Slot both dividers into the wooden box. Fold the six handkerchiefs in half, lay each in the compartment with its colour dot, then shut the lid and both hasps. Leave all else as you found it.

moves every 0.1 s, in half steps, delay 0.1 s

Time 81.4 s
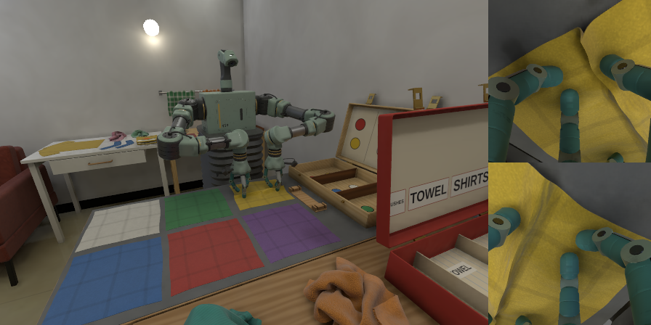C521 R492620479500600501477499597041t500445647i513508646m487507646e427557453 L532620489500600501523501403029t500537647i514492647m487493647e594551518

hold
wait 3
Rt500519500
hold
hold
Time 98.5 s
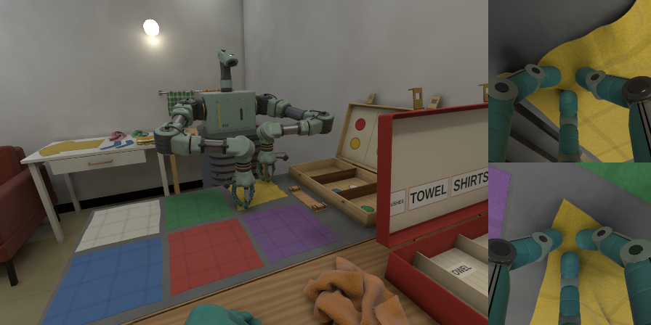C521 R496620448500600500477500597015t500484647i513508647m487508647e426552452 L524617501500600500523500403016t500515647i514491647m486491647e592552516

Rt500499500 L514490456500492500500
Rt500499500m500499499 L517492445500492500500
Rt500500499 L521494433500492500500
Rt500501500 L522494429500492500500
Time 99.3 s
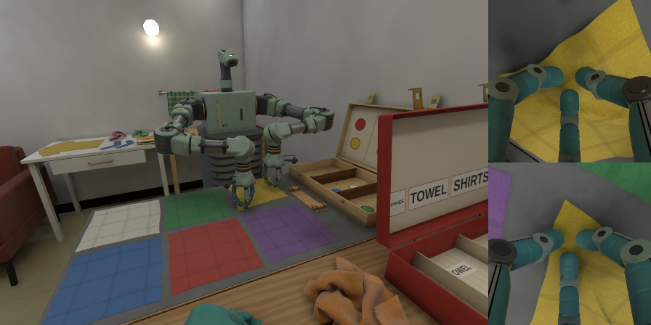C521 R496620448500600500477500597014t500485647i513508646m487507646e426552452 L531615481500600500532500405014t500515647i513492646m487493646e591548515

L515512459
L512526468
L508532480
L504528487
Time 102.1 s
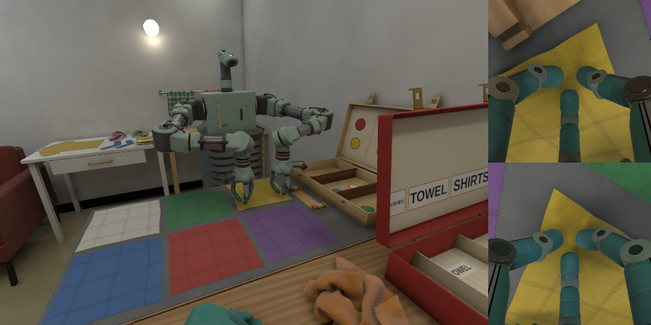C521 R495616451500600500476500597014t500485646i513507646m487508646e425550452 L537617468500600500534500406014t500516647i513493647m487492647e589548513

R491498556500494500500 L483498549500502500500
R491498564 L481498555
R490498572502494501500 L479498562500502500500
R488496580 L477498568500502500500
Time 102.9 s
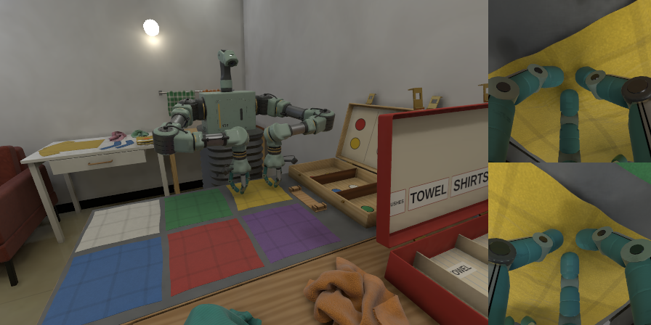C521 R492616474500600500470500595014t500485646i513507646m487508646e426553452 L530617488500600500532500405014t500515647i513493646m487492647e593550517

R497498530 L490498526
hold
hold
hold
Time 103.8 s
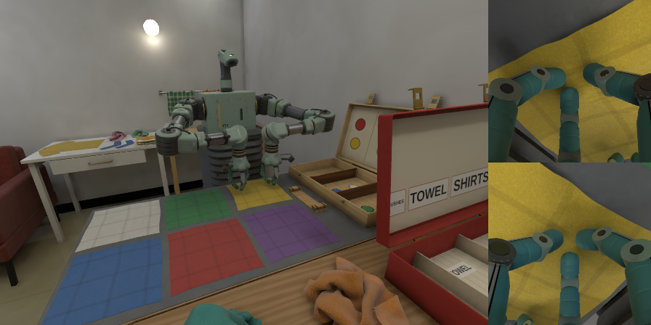C521 R491616479500600500469500595014t500485646i513507646m487508646e427553452 L529617492500600501532501405017t500525647i511494647m490494647e593551518

Lt500518500
Lt500518499
hold
hold
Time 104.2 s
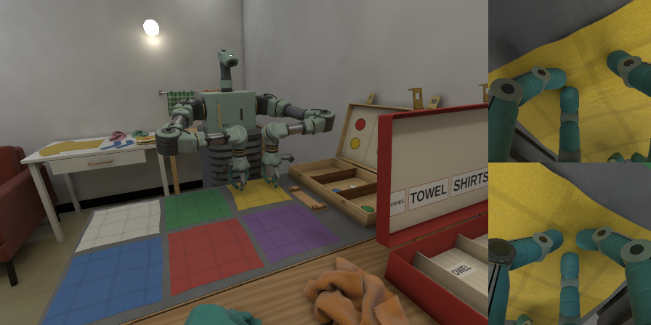C521 R491616479500600500469500595014t500485646i513507646m487508646e427553452 L529617492500600501532501405031t500547648i510494646m490494646e593551518

hold
hold
hold
Rt500488500i497498501m503498501
Rt500485501
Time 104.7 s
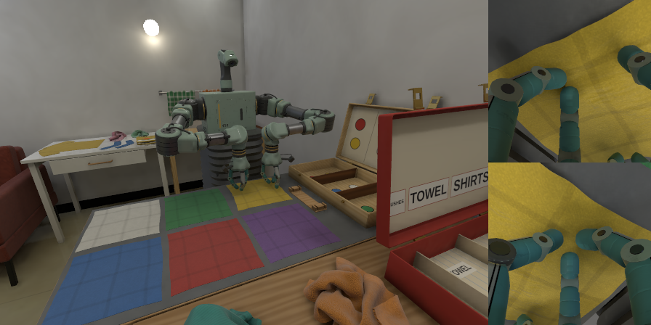C521 R491616479500600500469500595015t500484646i513507646m487508646e427553452 L529617492500600501532501405035t500554647i510494646m490494646e593551518

Rt500484501i497499500
Rt500482501
Rt500481500
Rt500482499
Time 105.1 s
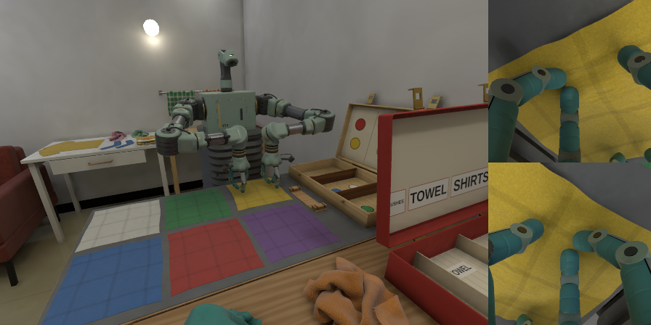C521 R491616479500600500469500595025t500462648i510506647m490506647e427553452 L529617492500600501532501405035t500554647i510494646m490494646e593551518

Rt500487499
hold
hold
hold
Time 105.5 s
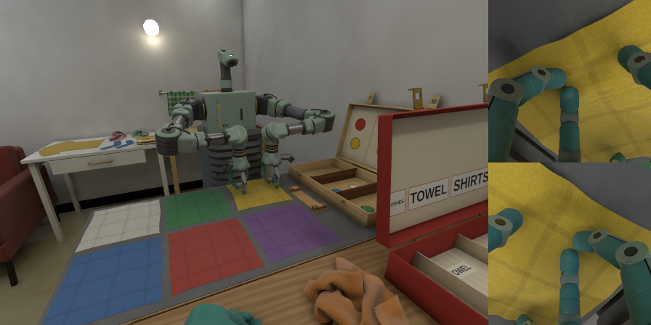C521 R491616479500600500469500595035t500446647i510506647m490506647e427553452 L529617492500600501532501405035t500554647i510494646m490494646e593551518

R499504502 L498502501
R499508504 L498508501
R499514504 L495514503
R497514503 L495514503
R497514503 L495514503
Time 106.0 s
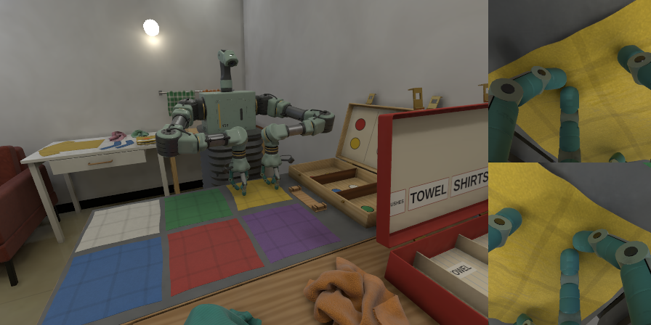C521 R491618479500600500469500595035t500446647i510506647m490506647e427554452 L528619492500600501532501405035t500554647i510494646m490494646e593551517

R499514504 L497512503
L498508501
hold
Rm499500500
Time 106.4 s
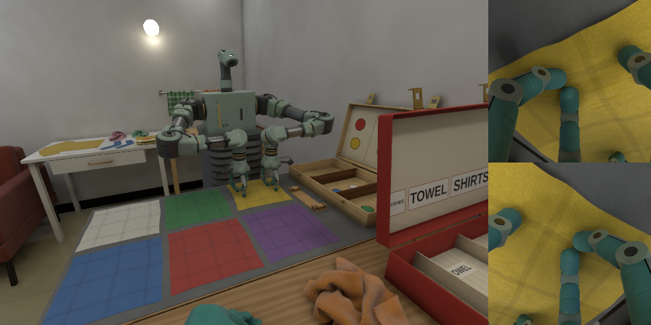C521 R491620480500600500469500595035t500446647i510506647m491506647e427556453 L528621492500600501532501405035t500554647i510494646m490494646e592553517

hold
hold
Lt500484500
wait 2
L499502504
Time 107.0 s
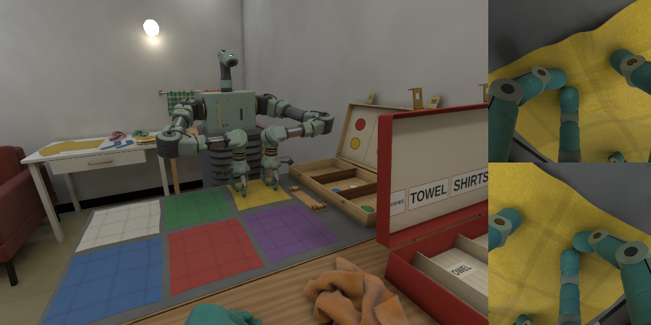C521 R491620480500600501469499595035t500446647i510506646m490506646e427556453 L528621492500600500532500405028t500542647i510494646m490494646e592553517

hold
hold
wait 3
Rt500516500
hold
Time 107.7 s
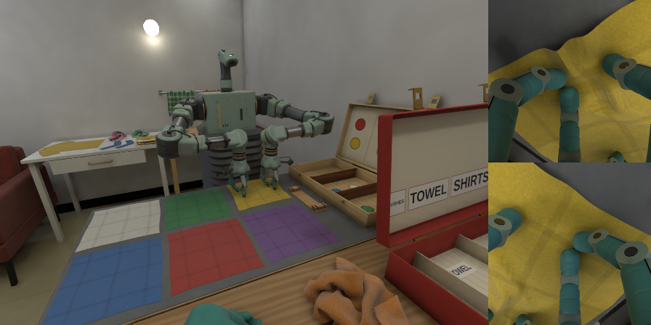C521 R491620480500600500469500595035t500447647i510506646m490506646e427556453 L528621492500600500532500405026t500540647i510494646m490494646e592553517

hold
hold
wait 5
Lt500518499
hold
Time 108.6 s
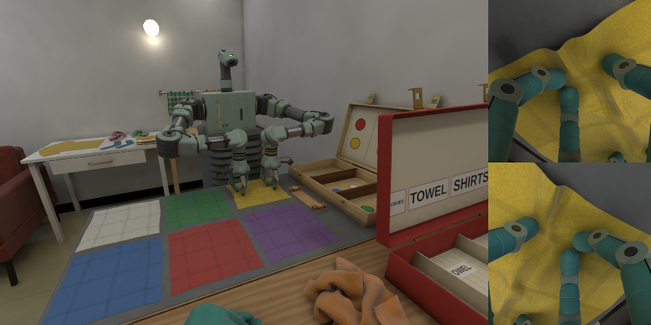C521 R491620480500600500469500595025t500461647i510506646m490506647e427556453 L528621492500600500532500405026t500540647i510494646m490494646e592553517

hold
Lt500506500
hold
hold
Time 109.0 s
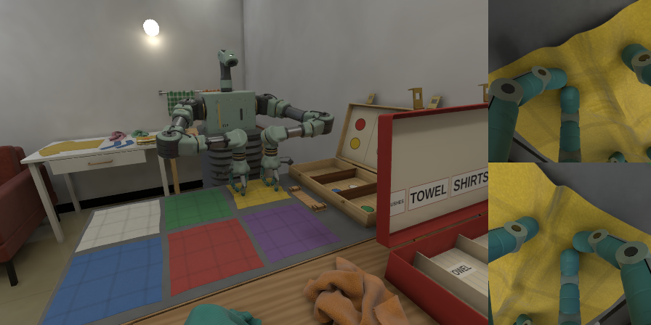C521 R491620480500600500469500595025t500461647i510506646m490506647e427556453 L528621492500600500532500405038t500558646i510494646m490495646e592553517

hold
hold
hold
Rt500481500
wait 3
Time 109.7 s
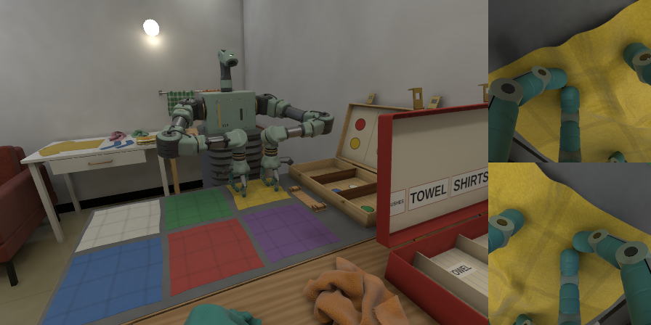C521 R491620480500600500469500595036t500445647i510506646m490505646e427556453 L528621492500600501532500405038t500558647i510495646m490495646e592553517

hold
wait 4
R498496499504500501500 L499498502504500501500
R500494500510500503500 L499496502507500504500
R500492500511500504500 L500494500511500505500
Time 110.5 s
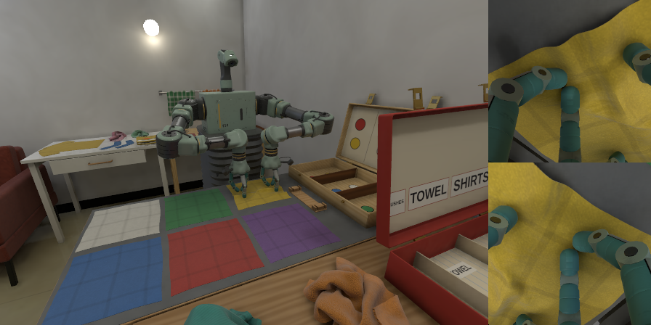C521 R491620480499600502469497595038t500443647i510506646m490506647e426556453 L528621492499600502532502405038t500558647i510494646m490495646e592553517

R500492500511500504500 L500494500513500504500
R499494498508500502500 L501496496
R500496494 L505498491
R500498492502500501500 L506500487
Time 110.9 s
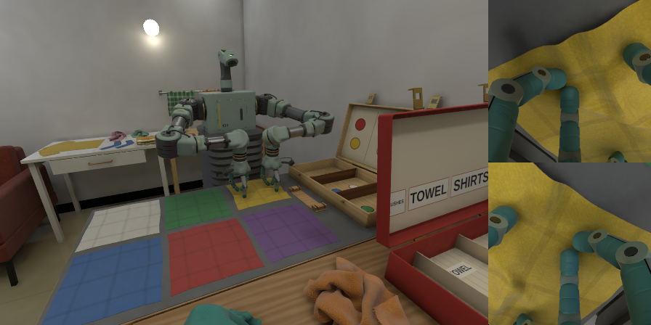C521 R491619479498600508469492595038t500442647i510506646m490506647e426556453 L528620492498600507532508405038t500558646i510494646m490495646e592553517

R503498490 L509500484
R503500490 L509500484
R503500490 L509500484t500502500
hold
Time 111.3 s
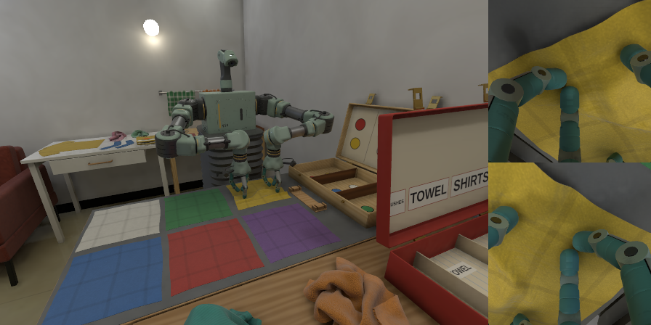C521 R491619478498600508469492595037t500444647i510506646m490506647e426556453 L529620489498600508531508405036t500556647i510494646m490495646e592552517

R501498498 L504498495
R499488502 L499490502
R499480504498500499500 L498480506500500500500
R498478506496500499500 L495478509496500499500
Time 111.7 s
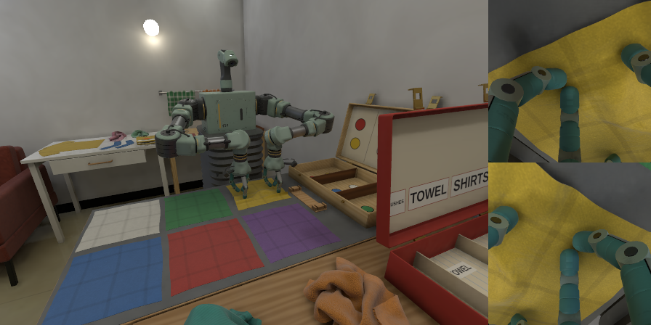C521 R492618477498600508469492595038t500443647i510506646m490506647e426555452 L530619488498600508531508405037t500558647i510494646m490495646e592551517

R498486506492500498500 L495484511490500497500
R498492506489500496500 L495492511489500496500
R501496504489500496500 L495496511489500496500
L495498509492500498500
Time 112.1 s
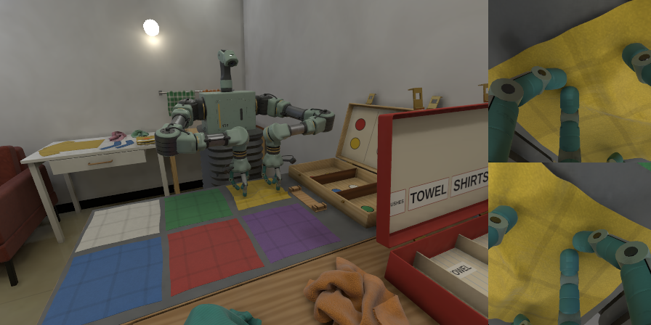C521 R492616478499600502469498595038t500443647i510506646m490506647e427553452 L529617490499600502532502405038t500558647i510494646m490495646e593550517

R499498502496500499500
hold
hold
R499498502
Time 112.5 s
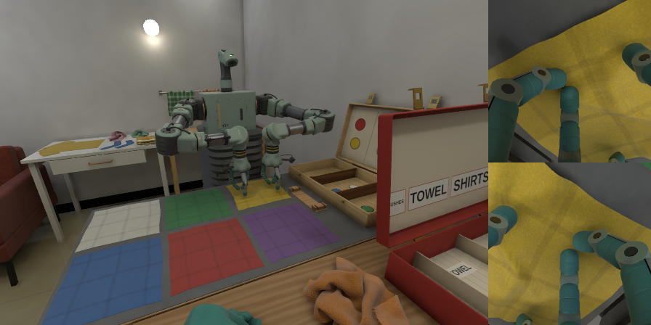C521 R492616478500600501469499595038t500443647i510506646m490506647e427553452 L529617490500600501532501405038t500558647i510494646m490495646e593550517

Lt500487500
Lt500482500
hold
hold
hold
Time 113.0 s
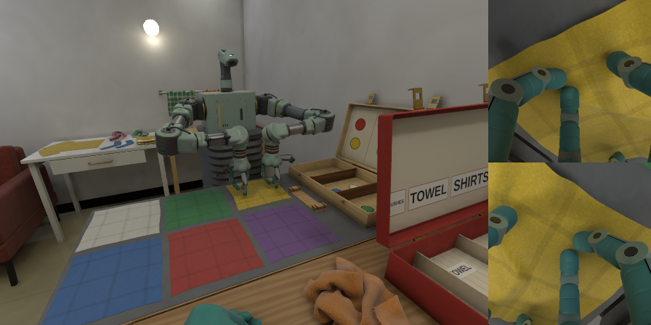C521 R492616478500600501469499595038t500443647i510506646m490506647e427553452 L529617490500600501531501405027t500542647i510494646m490495646e593550517

Lt500499500
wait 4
Rt500518500
hold
hold
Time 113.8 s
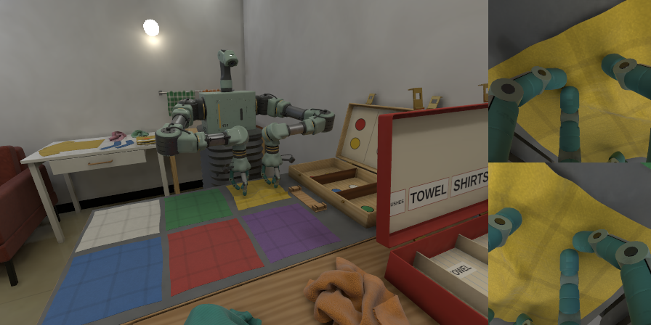C521 R492617478500600501469499595032t500452647i510506646m490506647e427553452 L529617490500600501531501405026t500540647i510494646m490495646e593550517

hold
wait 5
R499502502 L499502502
R497508503 L499508502
R497512503 L499512502
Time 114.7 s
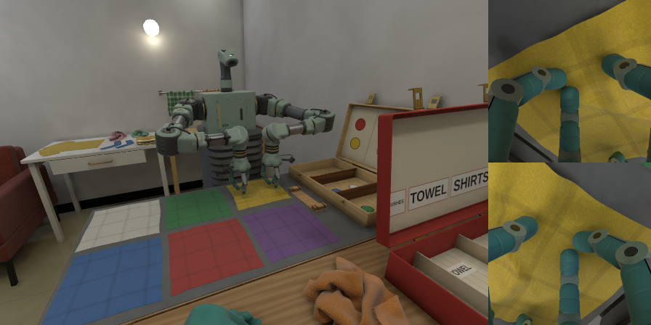C521 R492617478500600501469499595026t500460647i510506646m490506647e427553452 L529617490500600501531501405026t500540647i510494646m490495646e593551517

R497514503 L499514502502500501500
R499514504502500501500 L497514503
R499514504 L497514503
hold
